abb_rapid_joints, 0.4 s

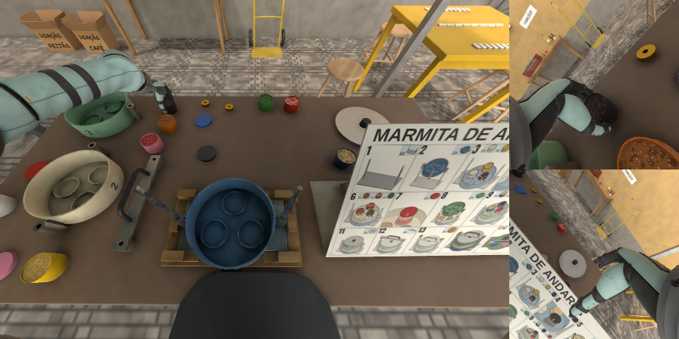R joints 71 140 -34 111 155 -78 23, 400 -410 337, -1 0 -100, 99 17 -1, 81, tips 13 -10 103, 18 89 104, 3 90 105. L joints 93 62 -84 66 92 -51 47, 732 315 25, 0 0 -100, -100 0 0, 48, tips 13 -9 104, 18 -70 105, 3 -70 105. Torso joints 129. Base. Head 0 43. Camera 220 0 437, 51 0 -86, 0 -100 0
T_ROB_R: MoveAbsJ [70.6,139.9,-34.4,111.1,155.5,-78.2,22.6], vmax, fine, tool0;
T_ROB_R: g_MoveTo 80.6;
T_ROB_R: Set_thumb [12.7,-10.5,103.3];
T_ROB_R: Set_index [17.8,89.1,104.2];
T_ROB_R: Set_middle [3.4,89.7,105.2];
T_ROB_L: MoveAbsJ [93.5,61.7,-84.3,65.6,91.8,-51.0,46.9], vmax, fine, tool0;
T_ROB_L: g_MoveTo 48.1;
T_ROB_L: Set_thumb [12.7,-9.1,104.4];
T_ROB_L: Set_index [17.5,-70.1,105.2];
T_ROB_L: Set_middle [3.1,-69.6,105.0];
Set_torso [129.5];
Set_base [0.0,0.0,0.0];
Set_head [0.0,43.0];

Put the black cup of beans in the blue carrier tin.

T_ROB_R: MoveAbsJ [70.8,140.1,-34.2,111.0,155.8,-78.4,22.6], vmax, fine, tool0;
T_ROB_R: Set_thumb [12.6,-10.3,103.3];
T_ROB_R: Set_index [17.8,89.0,104.3];
T_ROB_R: Set_middle [3.4,89.6,105.3];
T_ROB_L: MoveAbsJ [96.0,62.8,-86.2,66.7,93.7,-51.7,47.1], vmax, fine, tool0;
T_ROB_L: g_MoveTo 32.8;
T_ROB_L: Set_thumb [13.6,-21.0,103.4];
T_ROB_L: Set_index [17.5,-61.3,104.4];
T_ROB_L: Set_middle [3.2,-64.7,104.1];
Set_torso [128.3];
